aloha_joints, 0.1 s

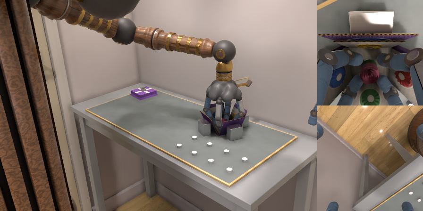R joints 91 106 -110 117 96 -66 -68, 482 -573 242, 0 0 -100, 0 100 0, 195, tips 0 -110 179, 109 0 179, 0 109 179, -109 0 179. L joints 18 64 -95 85 -116 83 4, 652 -49 37, 0 0 -100, 40 -92 0, 42, tips 0 30 178, 31 1 179, 0 -31 179, -30 0 178. Torso joints 389. Camera -241 -773 598, 57 72 -39, 76 -64 -7
[0.309, 1.121, -1.663, 1.490, -2.022, 1.453, 0.068, 0.21, 0.000, 0.030, 0.178, 0.031, 0.001, 0.179, 0.000, -0.031, 0.179, -0.030, 0.000, 0.178, 1.586, 1.842, -1.912, 2.045, 1.670, -1.148, -1.180, 1.00, 0.000, -0.110, 0.179, 0.109, 0.000, 0.179, 0.000, 0.109, 0.179, -0.109, 0.000, 0.179, 0.389]

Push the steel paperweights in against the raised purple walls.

[0.312, 1.128, -1.660, 1.498, -2.016, 1.460, 0.071, 0.22, 0.000, 0.030, 0.178, 0.032, 0.000, 0.178, 0.000, -0.031, 0.179, -0.031, 0.000, 0.178, 1.586, 1.841, -1.912, 2.045, 1.669, -1.148, -1.180, 1.00, 0.000, -0.110, 0.179, 0.109, 0.000, 0.179, 0.000, 0.109, 0.179, -0.109, 0.000, 0.179, 0.389]
